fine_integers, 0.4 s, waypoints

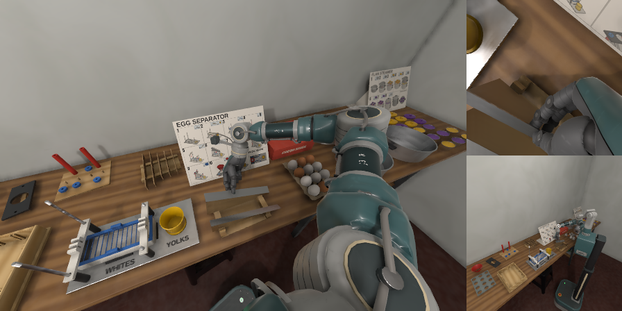R 384 -233 115, -75 38 -53, 61 12 -78, 0, tips 15 43 124, 25 52 125, 7 54 125, -11 42 56, -22 42 51. Base. Head -35 45. Camera 120 -52 626, 58 -40 -71, -57 -82 0
38354,-23282,11469,-15832,-14691,4117,0,1523,4291,12363,2541,5238,12465,737,5370,12463,-1050,4243,5588,-2208,4195,5078,0,0,0,-6105,7865

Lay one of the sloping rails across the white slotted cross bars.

38651,-23240,14448,-15544,-14364,4295,22,2097,7961,10085,1865,3429,11556,454,3372,11290,-1075,4266,5566,-2166,4196,5065,-3,7,1,-6096,7865
